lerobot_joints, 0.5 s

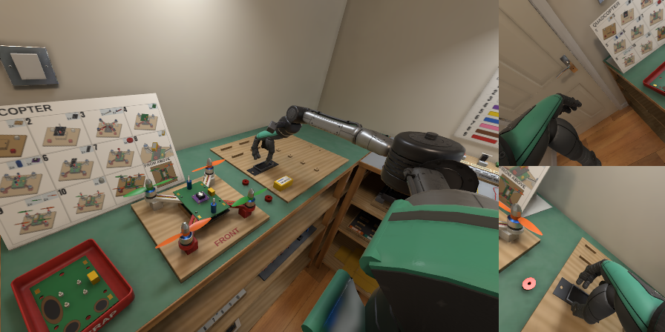R joints 104 82 -100 68 103 -50 -17, 535 -602 929, 0 1 -100, 100 -2 0, 33, tips 15 23 124, 24 71 126, 6 71 125, -10 40 66, -22 39 60. L joints 52 75 -14 130 74 -94 42, 432 286 1086, 1 0 -100, -100 1 -1, 96, tips 15 12 123, 21 -106 124, 4 -106 125, -13 -107 122, -28 -104 102. Torso joints 229. Base. Head -46 26. Camera 128 -66 1302, 56 -64 -52, -71 -70 10
{"right_j1.pos": 103.5, "right_j2.pos": 81.9, "right_j3.pos": -100.2, "right_j4.pos": 67.7, "right_j5.pos": 103.2, "right_j6.pos": -50.3, "right_j7.pos": -17.2, "right_grip.pos": 34, "right_thumb_x.pos": 14.5, "right_thumb_y.pos": 23.1, "right_thumb_z.pos": 124.5, "right_index_x.pos": 24.0, "right_index_y.pos": 70.5, "right_index_z.pos": 125.9, "right_middle_x.pos": 5.8, "right_middle_y.pos": 71.2, "right_middle_z.pos": 125.4, "right_ring_x.pos": -10.2, "right_ring_y.pos": 40.0, "right_ring_z.pos": 66.1, "right_little_x.pos": -21.5, "right_little_y.pos": 38.9, "right_little_z.pos": 59.5, "left_j1.pos": 52.2, "left_j2.pos": 75.1, "left_j3.pos": -13.8, "left_j4.pos": 130.4, "left_j5.pos": 74.2, "left_j6.pos": -94.2, "left_j7.pos": 42.0, "left_grip.pos": 100, "left_thumb_x.pos": 15.1, "left_thumb_y.pos": 12.0, "left_thumb_z.pos": 123.1, "left_index_x.pos": 21.1, "left_index_y.pos": -105.7, "left_index_z.pos": 124.2, "left_middle_x.pos": 4.0, "left_middle_y.pos": -106.2, "left_middle_z.pos": 125.3, "left_ring_x.pos": -12.5, "left_ring_y.pos": -106.9, "left_ring_z.pos": 121.5, "left_little_x.pos": -28.1, "left_little_y.pos": -104.4, "left_little_z.pos": 102.2, "t1.pos": 229.3, "forward.pos": 0.0, "left.pos": 0.0, "turn_left.pos": 0.0, "pan.pos": -45.7, "tilt.pos": 26.1}

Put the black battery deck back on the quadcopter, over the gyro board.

{"right_j1.pos": 101.2, "right_j2.pos": 76.1, "right_j3.pos": -101.4, "right_j4.pos": 54.8, "right_j5.pos": 111.8, "right_j6.pos": -49.6, "right_j7.pos": -27.2, "right_grip.pos": 34, "right_thumb_x.pos": 14.7, "right_thumb_y.pos": 23.2, "right_thumb_z.pos": 124.5, "right_index_x.pos": 23.9, "right_index_y.pos": 70.6, "right_index_z.pos": 125.9, "right_middle_x.pos": 5.7, "right_middle_y.pos": 71.9, "right_middle_z.pos": 125.4, "right_ring_x.pos": -10.2, "right_ring_y.pos": 40.2, "right_ring_z.pos": 65.6, "right_little_x.pos": -20.6, "right_little_y.pos": 39.0, "right_little_z.pos": 59.2, "left_j1.pos": 52.0, "left_j2.pos": 75.2, "left_j3.pos": -13.9, "left_j4.pos": 130.4, "left_j5.pos": 74.1, "left_j6.pos": -94.0, "left_j7.pos": 42.0, "left_grip.pos": 100, "left_thumb_x.pos": 15.1, "left_thumb_y.pos": 12.0, "left_thumb_z.pos": 123.1, "left_index_x.pos": 21.1, "left_index_y.pos": -105.7, "left_index_z.pos": 124.2, "left_middle_x.pos": 4.0, "left_middle_y.pos": -106.2, "left_middle_z.pos": 125.3, "left_ring_x.pos": -12.5, "left_ring_y.pos": -106.9, "left_ring_z.pos": 121.5, "left_little_x.pos": -28.1, "left_little_y.pos": -104.4, "left_little_z.pos": 102.2, "t1.pos": 230.3, "forward.pos": -0.1, "left.pos": 0.0, "turn_left.pos": 0.0, "pan.pos": -45.6, "tilt.pos": 26.1}
